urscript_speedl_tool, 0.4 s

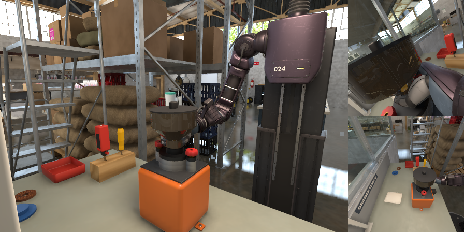R 4 172 526, -20 34 -92, -98 0 21, 45, tips 14 12 104, 19 70 105, 5 69 105, -9 36 47, -19 35 43. Base. Camera 409, 0 18 98, 100 0 0

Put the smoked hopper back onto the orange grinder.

speedl(in_tool([-0.003, 0.000, 0.002, 0.00, 0.00, 0.00]), a=5)
rq_move(161)
set_thumb([-0.005, -0.002, 0.002])
set_index([0.000, 0.000, 0.000])
set_middle([0.000, 0.000, 0.000])
set_ring([0.000, 0.000, 0.000])
set_little([0.000, 0.000, 0.000])
set_base([0.000, 0.000, 0.000])
